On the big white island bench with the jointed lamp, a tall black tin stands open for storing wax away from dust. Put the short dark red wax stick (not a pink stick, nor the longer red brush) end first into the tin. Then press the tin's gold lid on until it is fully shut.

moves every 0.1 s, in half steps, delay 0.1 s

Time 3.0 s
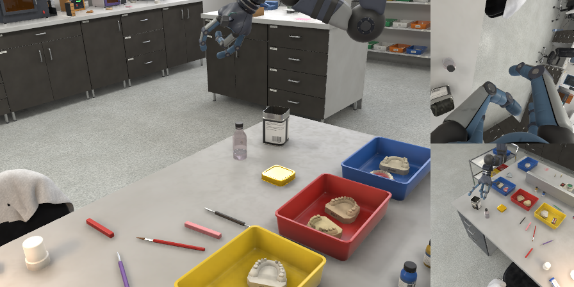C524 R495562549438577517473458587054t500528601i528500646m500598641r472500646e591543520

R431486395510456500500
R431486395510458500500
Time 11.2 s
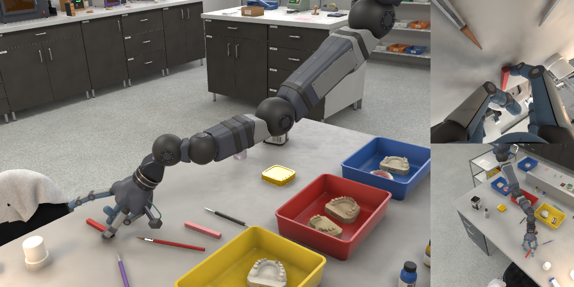C524 R433645462436577498423436498054t500528601i528500646m500598641r472500646e533589486

R521500531
R519500529
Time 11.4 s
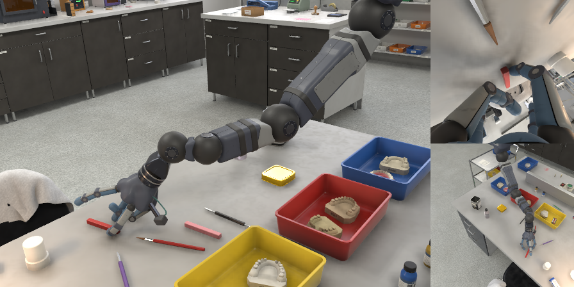C524 R435645465436577498423436498054t500528601i528500646m500598641r472500646e536594488

R512500526
R509500519
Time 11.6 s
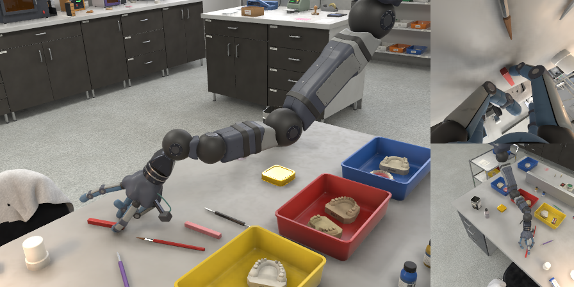C524 R437645468436577498423436498054t500528601i528500646m500598641r472500646e539598490

R514500498
R517500479
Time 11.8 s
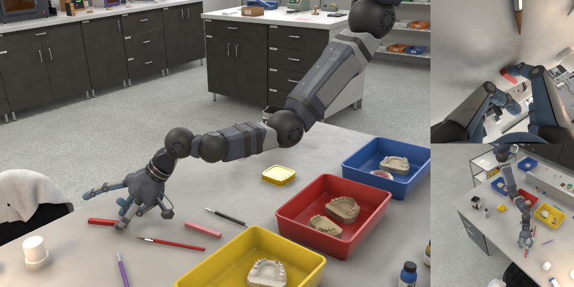C524 R439645469436577498423436498054t500528601i528500646m500598641r472500646e540600491

R513502480
hold
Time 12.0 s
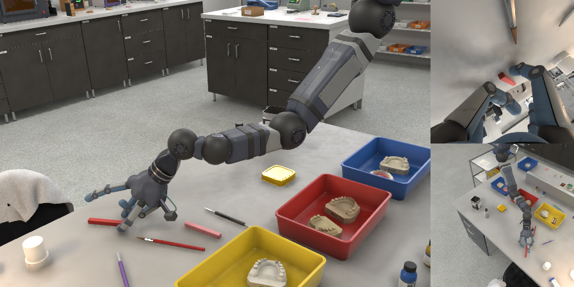C524 R440645467436577498423436498054t500528601i528500646m500598641r472500646e541600490

R500500500
R500500498
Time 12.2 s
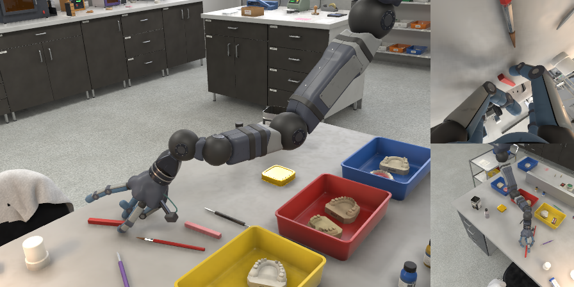C524 R440645467436577498423436498054t500528601i528500646m500598641r473500646e541600490

hold
hold
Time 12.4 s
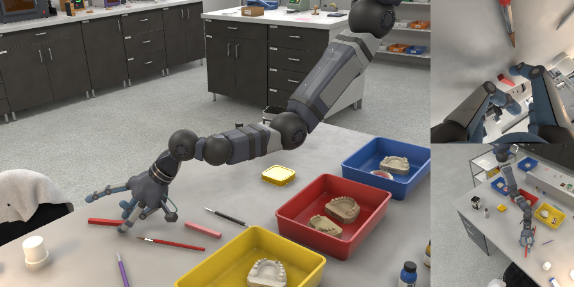C524 R440645467436577498423436498054t500528601i528500646m500598641r473500646e541600490

Ri493500501r507500501
hold
Ri493500501r507500501
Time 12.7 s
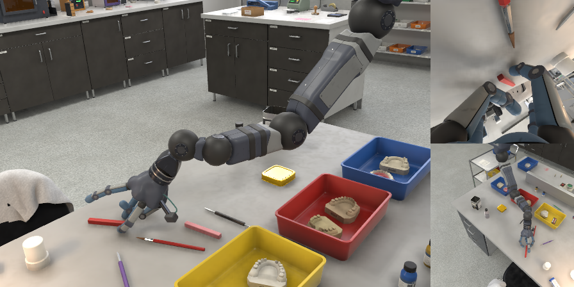C524 R440645467436577498423436498054t500528601i527500647m500598641r473500647e541600489

Ri493499501r507499501
Ri493499500r507499500
